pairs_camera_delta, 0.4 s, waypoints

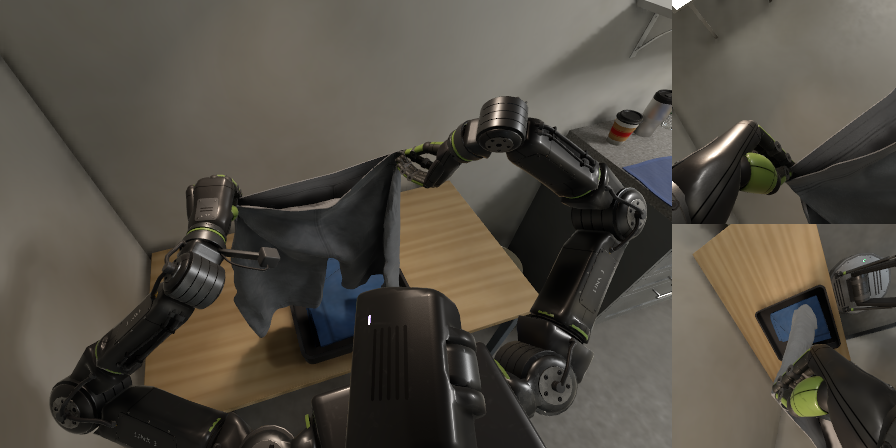R 149 -142 727, -67 -34 66, 21 76 61, 0, tips 14 45 123, 22 50 126, 4 50 126, -12 47 122, -27 48 109. L -192 -53 674, -2 -14 99, 7 99 14, 0, tips 12 -43 123, 21 -48 125, 4 -51 127, -12 -47 122, -27 -49 109. Base. Camera 1029, -4 -66 -75

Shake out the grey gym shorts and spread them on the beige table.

R: position x=+1 y=+0 z=+0 rotation rx=-0.4 ry=+0.4 rz=+0.5 thumb thumb_x=+7 thumb_y=+39 thumb_z=-26 index index_x=-4 index_y=-27 index_z=-15 middle middle_x=+1 middle_y=-14 middle_z=-8 ring ring_x=+0 ring_y=+1 ring_z=+0 little little_x=+0 little_y=+0 little_z=+0 | L: position x=-1 y=-1 z=-1 rotation rx=-0.2 ry=-0.2 rz=+0.0 thumb thumb_x=+10 thumb_y=-41 thumb_z=-27 index index_x=-4 index_y=+24 index_z=-15 middle middle_x=+1 middle_y=+17 middle_z=-10 ring ring_x=+0 ring_y=-1 ring_z=+0 little little_x=+0 little_y=+0 little_z=+0 | base forward=+0 left=+0 turn_left=+0.0
